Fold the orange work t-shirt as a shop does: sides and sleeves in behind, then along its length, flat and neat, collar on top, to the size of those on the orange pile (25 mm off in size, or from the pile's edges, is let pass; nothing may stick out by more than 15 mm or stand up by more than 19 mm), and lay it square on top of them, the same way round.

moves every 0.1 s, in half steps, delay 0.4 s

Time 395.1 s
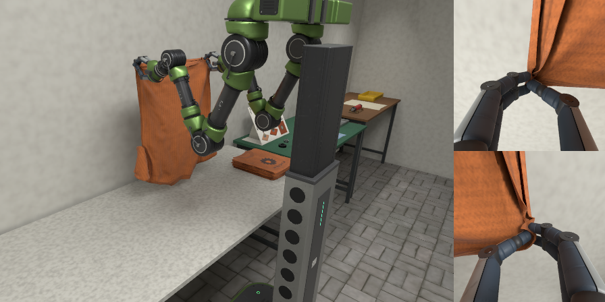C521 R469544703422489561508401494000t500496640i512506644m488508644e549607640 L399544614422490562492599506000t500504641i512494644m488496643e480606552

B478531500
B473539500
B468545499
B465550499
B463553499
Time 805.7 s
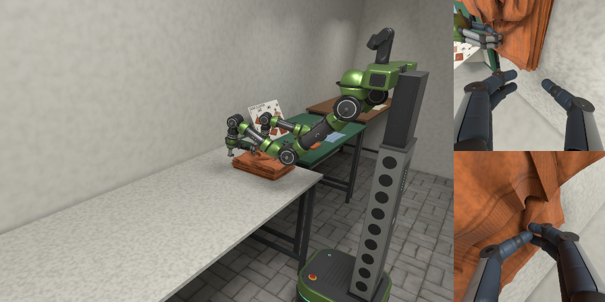C521 R544694748450580467434440455000t500497640i512507644m488507644e641647727 L512675707517573566457566438039t500529645i512472647m488473647e582653644

R506494502t500496502i500502500m500502500
R506492505498498499500t500487504i500508502m500508502
R506490505t500486504i500509502m500508502
R505486510t500487503i500510502m500510502
R505482515t500494501i500506501m500506501
R503474521t500495500i500506500m500506500
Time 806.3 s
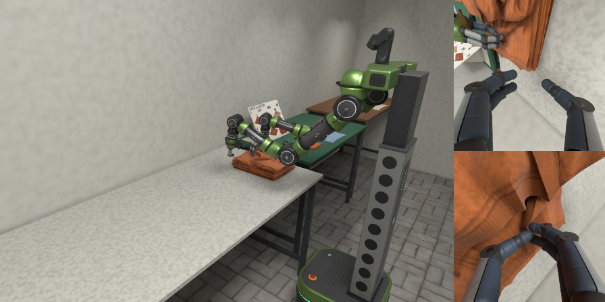C521 R544694748450580467434440455000t500496641i512508645m488508645e641647727 L512675707517573566457566438039t500529645i512472647m488473647e582653644

R502470525t500496500m500504500
R502468525t500495500i500505500m500505500
R502470525i500504500m500504500
R502468525501498498500t500496500i500505500m500505500
R500468524t500496500m500504500
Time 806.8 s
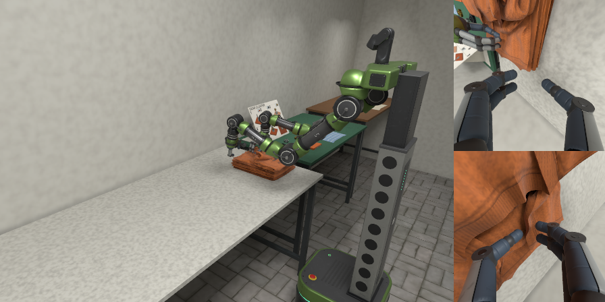C521 R545691751451580466434440455023t500479645i512519647m488519647e640645730 L512675707517573566457566438039t500529645i512472647m488473647e582653644

R500468524t500496500i500504500m500504500
R499466523501498498500t500496500i500504500m500504500
R500466521501498498500t500496500i500504500m500504500
R500464521501498498500t500496500i500504500m500504500
R500464521501498498500t500496500i500504500m500504500
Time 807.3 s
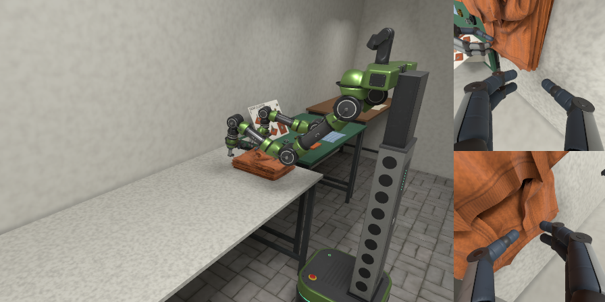C521 R544684757452581466434441454035t500473645i512526647m488526647e638641733 L512675707517573566457566438039t500529645i512472647m488473647e582653644

R500466521501498498500
R500476516501498498500i500502500m500502500
R502486507
hold
hold
